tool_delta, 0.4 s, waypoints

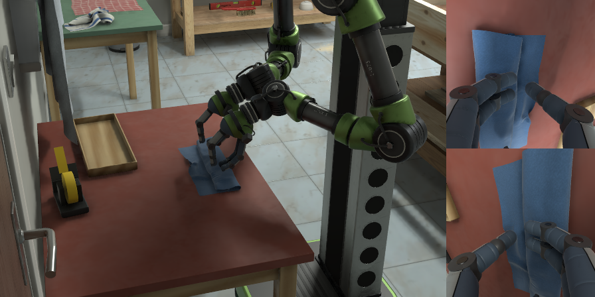R -57 829 1653, -43 89 -11, 87 45 22, 10, tips 0 -14 145, 12 13 147, -12 13 147. L -21 830 1518, -43 90 -12, -87 -45 -23, 10, tips 0 14 146, 12 -13 147, -12 -13 147. Base. Camera 1650, -1 46 89, 100 1 0

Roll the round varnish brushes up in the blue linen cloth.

R523515486534499500500t500500500i500500500m500500500 L496484485466499500500t500500499i500500500m500500500 B500500500
